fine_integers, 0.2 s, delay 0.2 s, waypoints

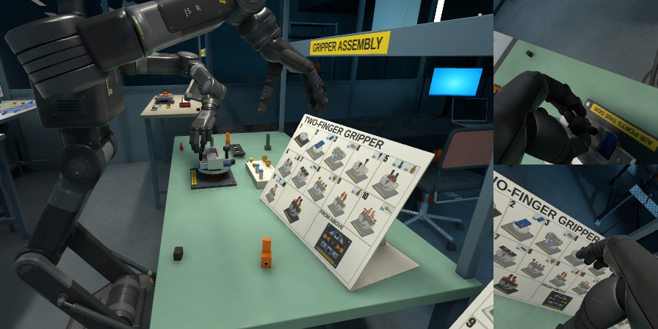R 510 -420 329, 0 0 -100, 100 0 0, 96, tips 15 -12 123, 21 106 124, 4 106 125, -13 107 122, -28 104 102. L 332 2 119, -1 0 -100, 50 87 0, 19, tips 16 -30 124, 24 -63 125, 6 -63 124, -10 -40 65, -21 -39 58. Base. Camera 303 -995 429, 18 92 -35, 98 -20 0
51036,-41988,32888,-22207,-22212,-6,9600,1496,-1197,12309,2111,10565,12424,396,10619,12530,-1254,10669,12162,-2815,10436,10223,33197,156,11913,-8092,-30294,-4,1873,1585,-2968,12358,2364,-6332,12491,588,-6349,12435,-993,-3992,6481,-2117,-3910,5826,0,0,0

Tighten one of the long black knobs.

51043,-42017,32902,-22214,-22213,21,9600,1493,-1192,12310,2113,10562,12425,394,10616,12531,-1256,10666,12164,-2816,10434,10224,33184,191,11919,-8116,-30299,12,261,1885,-5968,11158,2093,-4863,11936,536,-5019,11820,-993,-3992,6181,-2017,-3910,5526,-65,78,0
